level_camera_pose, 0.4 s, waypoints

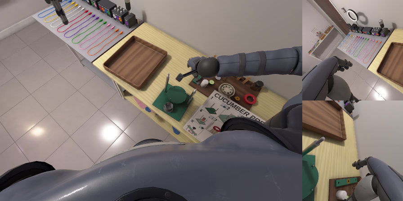R 225 542 394, 32 94 7, -23 1 97, 96, tips 15 -12 123, 24 106 124, 7 106 125, -10 40 66, -21 39 59. L -272 230 404, 0 100 1, 46 0 -89, 96, tips 15 12 123, 21 -106 124, 4 -106 125, -13 -107 122, -28 -104 102. Base. Head -12 66. Camera 754, 0 91 40, 100 0 0
R556636348532594507477501597096t500500500i500500500m500500500r500500500l500500500 L432557351500600501546500411096t500500500i500500500m500500500r500500500l500500500 B500500500 E500500

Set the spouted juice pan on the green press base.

R593636350528596501494500600096t500500501l500500499
